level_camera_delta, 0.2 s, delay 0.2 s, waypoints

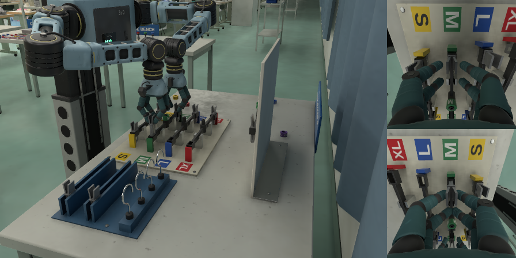R -127 412 1033, -2 100 2, -95 -2 32, 9, tips 19 -13 131, 19 12 131, -19 7 129, -19 -6 129. L -68 441 1214, 0 100 0, 95 0 -32, 29, tips 18 22 131, 19 -23 131, -19 -23 131, -19 23 131. Base. Camera 523, 0 40 92, 100 0 0

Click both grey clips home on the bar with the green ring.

R500503500500500500491t500508497i500489496m500495498r500505498 L500505500500500500484t500492500i500509500m500507500r500493500 B500500500
